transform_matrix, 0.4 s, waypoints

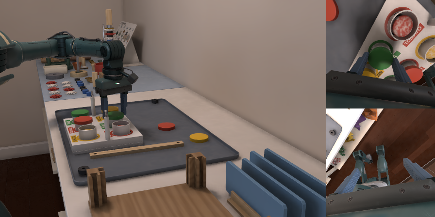R 269 -175 296, -1 0 -100, 0 -100 0, 110. L 371 389 74, -4 3 -100, -58 -82 0, 59. Base. Camera 860 -733 448, -26 92 -29, 96 27 -2
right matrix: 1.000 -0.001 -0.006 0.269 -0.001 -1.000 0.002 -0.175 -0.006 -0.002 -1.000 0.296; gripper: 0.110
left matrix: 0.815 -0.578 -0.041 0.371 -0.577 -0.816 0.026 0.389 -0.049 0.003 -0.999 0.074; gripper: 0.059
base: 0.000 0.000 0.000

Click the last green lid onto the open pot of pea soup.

left matrix: 0.816 -0.578 -0.004 0.373 -0.578 -0.816 0.004 0.389 -0.006 -0.001 -1.000 0.069; gripper: 0.051
